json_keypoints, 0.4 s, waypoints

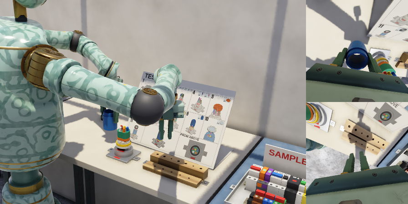R 417 -300 156, 0 0 -100, 90 -43 -1, 17. L 365 29 106, 0 0 -100, 33 -94 0, 58. Base. Camera -263 -1272 748, 50 78 -37, 84 -53 2
{"right": {"points": [417.1, -300.0, 276.2, 399.9, -291.6, 156.3, 433.1, -307.5, 156.1]}, "left": {"points": [364.8, 28.5, 226.2, 377.9, -7.7, 106.1, 352.2, 65.8, 106.3]}, "base": [0.0, 0.0, 0.000]}

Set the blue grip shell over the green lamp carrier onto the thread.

{"right": {"points": [417.1, -300.2, 276.1, 400.0, -291.8, 156.2, 433.1, -307.8, 156.0]}, "left": {"points": [357.9, -90.4, 321.0, 369.8, -123.2, 201.2, 345.4, -58.7, 200.9]}, "base": [-0.1, -0.1, 0.000]}
